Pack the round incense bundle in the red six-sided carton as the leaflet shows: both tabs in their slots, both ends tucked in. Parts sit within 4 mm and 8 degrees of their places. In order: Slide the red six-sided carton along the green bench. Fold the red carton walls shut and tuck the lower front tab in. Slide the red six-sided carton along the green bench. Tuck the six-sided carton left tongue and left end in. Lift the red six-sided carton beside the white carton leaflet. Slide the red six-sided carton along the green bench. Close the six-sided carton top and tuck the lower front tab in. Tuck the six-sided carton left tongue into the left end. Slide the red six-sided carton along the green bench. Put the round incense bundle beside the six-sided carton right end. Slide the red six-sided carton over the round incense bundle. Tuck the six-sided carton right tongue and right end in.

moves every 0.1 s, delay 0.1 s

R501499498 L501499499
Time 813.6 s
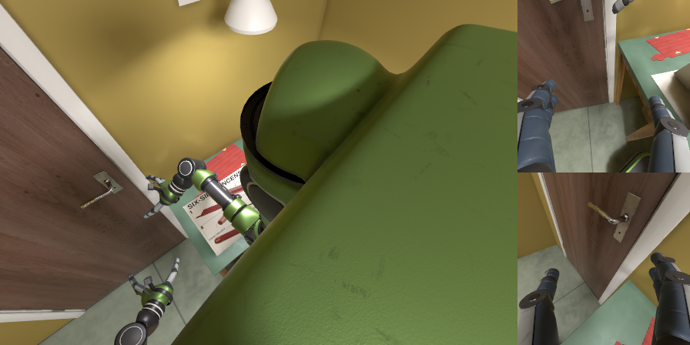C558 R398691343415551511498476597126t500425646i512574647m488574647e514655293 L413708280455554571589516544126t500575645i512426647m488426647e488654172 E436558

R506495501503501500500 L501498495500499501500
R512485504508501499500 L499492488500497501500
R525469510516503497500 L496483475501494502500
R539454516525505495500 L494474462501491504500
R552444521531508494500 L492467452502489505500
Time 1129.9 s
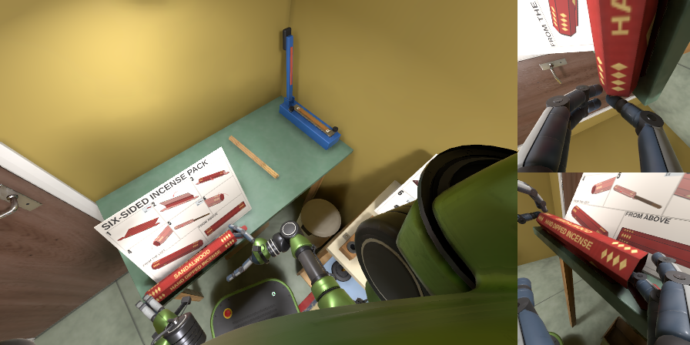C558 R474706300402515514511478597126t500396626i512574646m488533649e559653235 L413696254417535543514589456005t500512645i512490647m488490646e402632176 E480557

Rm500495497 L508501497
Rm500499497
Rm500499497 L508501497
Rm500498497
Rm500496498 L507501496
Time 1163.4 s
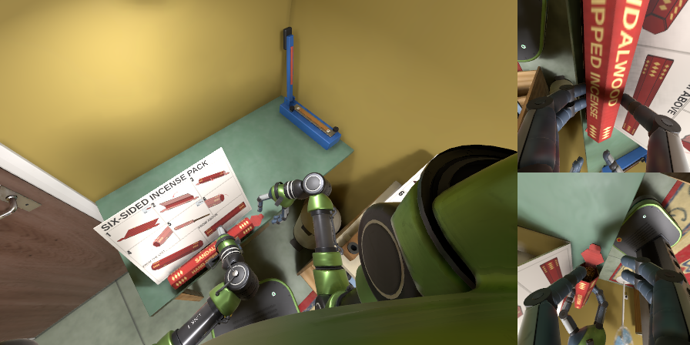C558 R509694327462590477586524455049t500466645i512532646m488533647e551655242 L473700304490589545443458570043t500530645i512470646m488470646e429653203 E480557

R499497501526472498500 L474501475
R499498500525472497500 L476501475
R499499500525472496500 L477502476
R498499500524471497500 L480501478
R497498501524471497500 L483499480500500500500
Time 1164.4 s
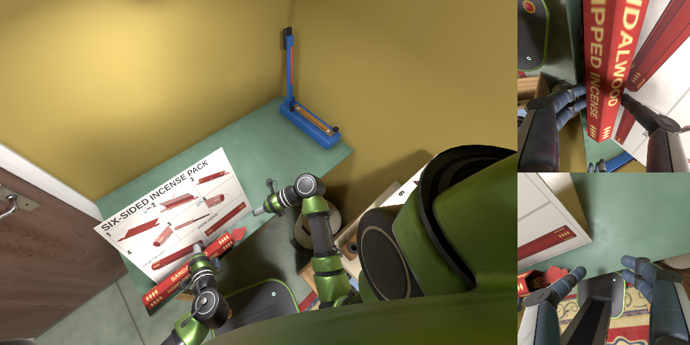C558 R507691331471594520586516549049t500466645i512532646m488533647e553654239 L457698290493588548442458569043t500530645i512470646m488470646e414644187 E480557

R494495501526472500500 L501492494503500496500
R494494500526472500500 L502492494503500496500
R494494500527473500500 L502493494502500497500
R495493499527473500500 L502495494502499497500
R495494497527473501500
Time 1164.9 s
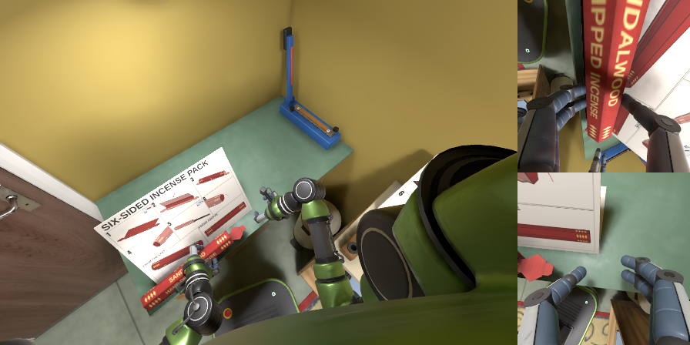C558 R504688332459582540559491580049t500466645i512532646m488533647e554653236 L457694290498586551440458568043t500530645i512470646m488470646e411641183 E480557

R494496494526472501500 L503499496
R493499491525472502500
R491505485522470504500
R490512480519469508500
R487524472512470514500
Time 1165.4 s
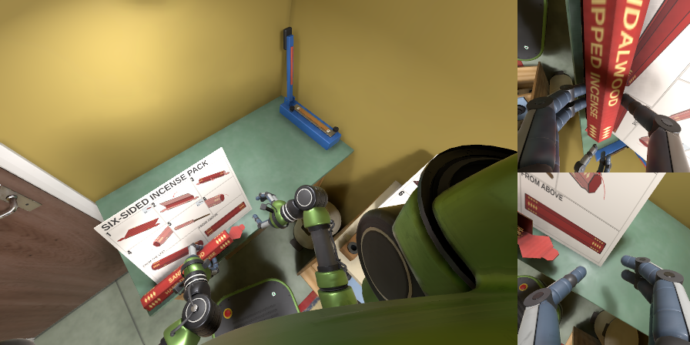C558 R500687329439565546525462589049t500466645i512532646m488533647e555652230 L456693290499585552438458567043t500530645i512470646m488470646e410640183 E480557

R486534466505472519500
R486539464497477524500
R488537466492483526500
R493527474491489524500
R496517482493494518500
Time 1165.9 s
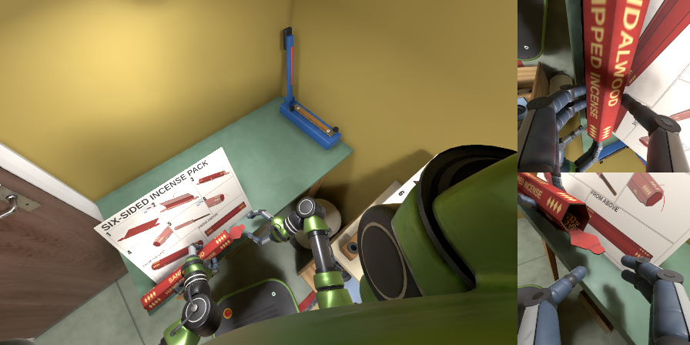C558 R494700316411541522506464593049t500466645i512533646m488533647e553652231 L456693290499585552438458567043t500530645i512470646m488470646e410640183 E480557

R499509489496497511500
hold
hold
hold
hold
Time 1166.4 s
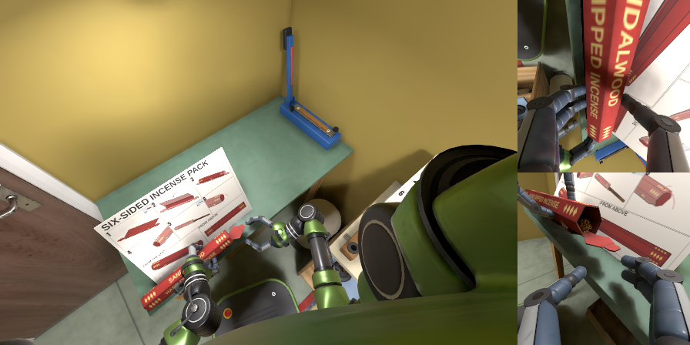C558 R493702312406530516507469595049t500466645i512533646m488533647e551653234 L456693290499585552438458567043t500530645i512470646m488470646e410640183 E480557

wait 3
L503501497
hold
hold
Lt500490498i500507499m500507499
L504502496
hold
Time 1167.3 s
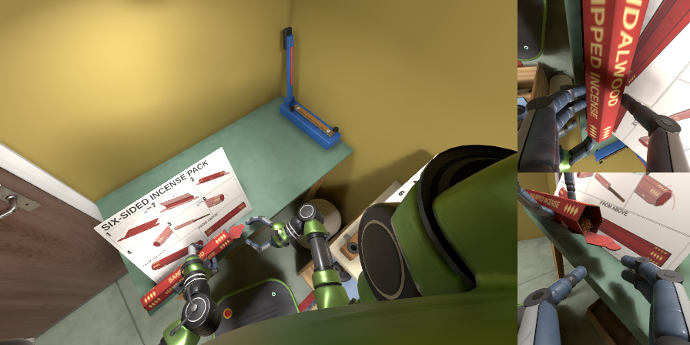C558 R493702312406530516507469595049t500466645i512533646m488533647e551653234 L456693290499585552438458567043t500530645i512470646m488470646e411640182 E480557

R500501498
R498502496
R496503495
R496503494
R496501495
